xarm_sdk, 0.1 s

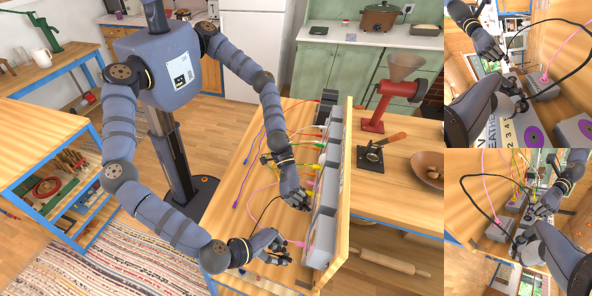R 714 -320 1033, 80 17 -58, -21 98 0, 2, tips 15 34 125, 16 57 126, 7 45 64, -11 43 56, -22 42 51. L 706 -138 1036, 80 4 -59, -5 100 0, 0, tips 15 -36 124, 25 -56 126, 7 -45 63, -10 -43 56, -22 -42 51. Base. Camera 742 -581 1691, -44 56 -70, 82 56 -7
right.set_servo_cartesian([714.2, -320.2, 1033.1, 179.9, 54.7, -168.2])
right.set_gripper_position(18)
right.move_thumb(14.8, 34.2, 124.5)
right.move_index(16.4, 57.1, 126.4)
right.move_middle(6.7, 45.3, 63.9)
right.move_ring(-10.6, 43.3, 56.1)
right.move_little(-21.8, 41.7, 51.1)
left.set_servo_cartesian([706.3, -137.9, 1035.6, -180.0, 53.6, -177.2])
left.set_gripper_position(0)
left.move_thumb(15.3, -35.6, 124.2)
left.move_index(24.7, -55.8, 126.2)
left.move_middle(6.6, -45.0, 62.7)
left.move_ring(-10.1, -42.9, 56.1)
left.move_little(-21.9, -41.7, 51.2)
base.move(0.0, 0.0, 0.0)

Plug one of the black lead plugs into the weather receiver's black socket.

right.set_servo_cartesian([714.5, -320.4, 1032.8, 179.8, 54.7, -168.2])
right.set_gripper_position(0)
right.move_thumb(16.3, 43.8, 122.5)
right.move_index(17.8, 47.0, 123.2)
right.move_middle(6.7, 45.3, 64.0)
right.move_ring(-10.8, 43.4, 55.9)
right.move_little(-21.2, 41.7, 51.3)
left.set_servo_cartesian([707.7, -137.9, 1035.2, -180.0, 53.7, -177.2])
left.move_thumb(20.3, -51.6, 119.1)
left.move_index(18.7, -39.0, 119.4)
left.move_ring(-10.2, -43.0, 55.8)
left.move_little(-21.5, -41.7, 51.3)
base.move(-0.1, 0.0, 0.0)
